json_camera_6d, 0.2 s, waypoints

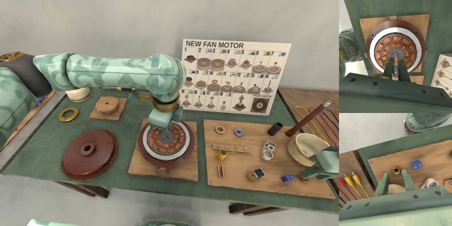R 446 194 429, 0 64 77, -99 -8 7, 35. L -10 54 453, 0 65 76, 38 -71 60, 14. Base. Head 6 50. Camera 495, 0 -64 -77
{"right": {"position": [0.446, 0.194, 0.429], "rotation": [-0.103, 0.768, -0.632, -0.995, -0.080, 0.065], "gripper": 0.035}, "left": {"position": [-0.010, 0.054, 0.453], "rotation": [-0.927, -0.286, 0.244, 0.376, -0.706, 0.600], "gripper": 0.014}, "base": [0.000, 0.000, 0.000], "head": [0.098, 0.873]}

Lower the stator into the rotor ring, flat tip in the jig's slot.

{"right": {"position": [0.446, 0.193, 0.429], "rotation": [-0.103, 0.768, -0.633, -0.995, -0.080, 0.065], "gripper": 0.035}, "left": {"position": [-0.010, 0.056, 0.456], "rotation": [-0.772, -0.485, 0.412, 0.636, -0.591, 0.496], "gripper": 0.000}, "base": [0.000, 0.000, 0.000], "head": [0.100, 0.874]}
